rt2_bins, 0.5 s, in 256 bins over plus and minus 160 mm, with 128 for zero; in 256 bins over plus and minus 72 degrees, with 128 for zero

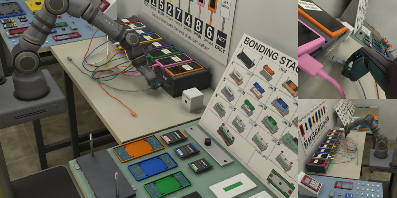R 500 -260 24, 23 0 -97, 0 -100 0, 0, tips 14 32 90, 16 44 92, 6 38 52. Base. Camera -144 -1395 802, 41 74 -54, 88 -47 2

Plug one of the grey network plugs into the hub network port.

0 132 128 131 130 128 122 255 128 128 128 128 128 128 128 128 128 128 128 128
